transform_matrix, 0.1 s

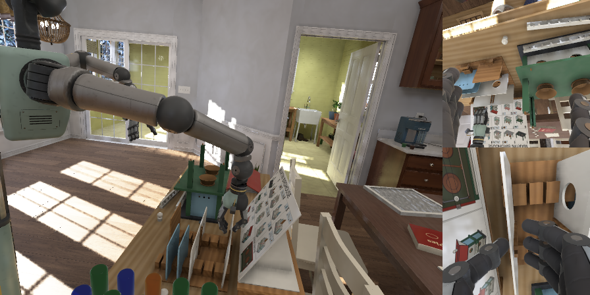R 540 -524 188, -6 6 -100, -66 75 8, 16, tips 0 -18 145, 23 16 146, 0 16 146, -23 16 146. L 495 81 408, 16 -42 -89, 93 36 -1, 126, tips 0 76 145, 23 -74 147, 0 -74 147, -23 -74 147. Base. Camera -58 -1055 709, 67 69 -27, 73 -67 9
right matrix: -0.749 -0.661 -0.055 0.540 -0.663 0.747 0.056 -0.524 0.004 0.079 -0.997 0.188; gripper: 0.016; thumb: 0.000 -0.018 0.145; index: 0.023 0.016 0.146; middle: 0.000 0.016 0.146; ring: -0.023 0.016 0.146
left matrix: -0.327 0.932 0.156 0.495 0.833 0.362 -0.418 0.081 -0.446 -0.006 -0.895 0.408; gripper: 0.126; thumb: 0.000 0.076 0.145; index: 0.023 -0.074 0.147; middle: 0.000 -0.074 0.147; ring: -0.023 -0.074 0.147
base: 0.000 0.000 0.000

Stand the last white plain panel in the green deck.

right matrix: -0.749 -0.661 -0.052 0.544 -0.663 0.746 0.059 -0.529 0.000 0.079 -0.997 0.165; index: 0.023 0.017 0.147; middle: 0.000 0.017 0.147; ring: -0.023 0.017 0.147
left matrix: -0.327 0.932 0.156 0.496 0.833 0.362 -0.419 0.081 -0.447 -0.007 -0.895 0.408; thumb: 0.000 0.075 0.145; middle: 0.000 -0.073 0.147; ring: -0.023 -0.073 0.147
